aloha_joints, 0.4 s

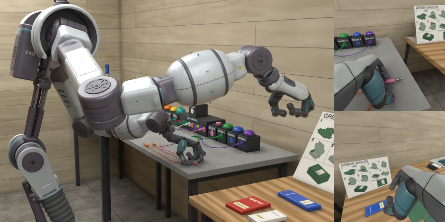R joints -5 66 36 93 70 -61 38, 582 -754 301, 30 36 -88, 76 -65 0, 10, tips 24 37 133, 26 80 135, 9 54 92. L joints 37 13 -61 103 1 -68 81, 555 -212 -1, 1 -47 -89, -100 -8 3, 10, tips 24 -37 133, 26 -79 135, 9 -54 93. Torso joints 539. Base. Camera -357 -1733 553, 45 88 -17, 89 -46 -1
[0.644, 0.226, -1.064, 1.802, 0.014, -1.179, 1.422, 0.08, 0.024, -0.037, 0.133, 0.026, -0.079, 0.135, 0.009, -0.054, 0.093, -0.084, 1.155, 0.629, 1.625, 1.220, -1.065, 0.671, 0.09, 0.024, 0.037, 0.133, 0.026, 0.080, 0.135, 0.009, 0.054, 0.092, 0.539, 0.000, 0.000, 0.000]

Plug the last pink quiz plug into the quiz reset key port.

[0.644, 0.225, -1.065, 1.798, 0.015, -1.179, 1.421, 0.01, 0.024, -0.041, 0.133, 0.027, -0.072, 0.135, 0.009, -0.054, 0.093, -0.083, 1.156, 0.629, 1.625, 1.221, -1.065, 0.671, 0.08, 0.024, 0.036, 0.133, 0.025, 0.080, 0.135, 0.009, 0.054, 0.092, 0.539, 0.000, 0.000, 0.000]
